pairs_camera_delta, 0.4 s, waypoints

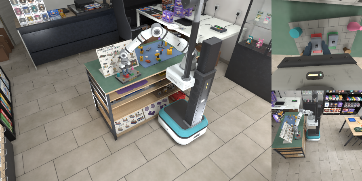R -105 -179 1836, 4 76 65, 78 -43 45, 33. Base. Camera 1120, -4 -76 -65

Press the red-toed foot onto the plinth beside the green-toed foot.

position x=+1 y=+10 z=+9 grip=-33 | base forward=+0 left=+0 turn_left=+0.0
